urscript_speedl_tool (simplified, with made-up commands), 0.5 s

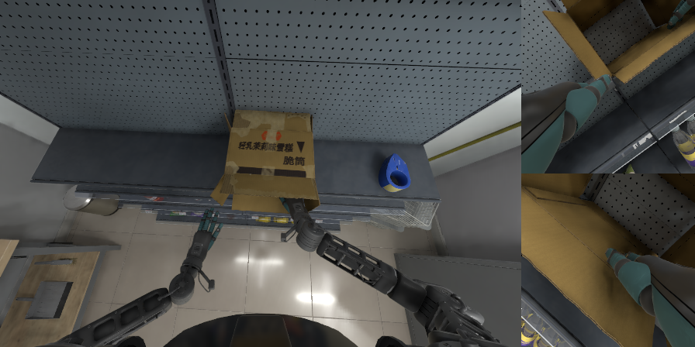R 122 771 150, -3 98 18, -15 -18 97, 29, tips 55 104 74, 27 143 97, 4 153 102, -18 145 98. L -199 768 32, 6 92 39, -15 40 -91, 28, tips 56 -104 74, 26 -141 100, 4 -153 101, -17 -141 102. Base. Head 0 69. Camera 1899, 0 93 36, 100 0 0

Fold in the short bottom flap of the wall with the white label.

right: speedl(in_tool([0.000, 0.000, 0.000, 0.00, 0.00, 0.00]), a=5)
right: rq_move(188)
right: set_thumb([0.000, 0.000, 0.000])
right: set_index([0.000, 0.000, 0.000])
right: set_middle([0.001, 0.002, 0.000])
right: set_ring([0.000, 0.000, 0.000])
left: speedl(in_tool([0.029, -0.068, 0.043, 0.00, 0.00, 0.01]), a=5)
left: rq_move(178)
left: set_thumb([0.000, 0.000, 0.000])
left: set_index([0.000, 0.000, 0.000])
left: set_middle([0.000, 0.000, 0.000])
left: set_ring([-0.002, -0.005, -0.007])
set_base([0.000, 0.000, 0.000])
set_head([0.00, 0.00])
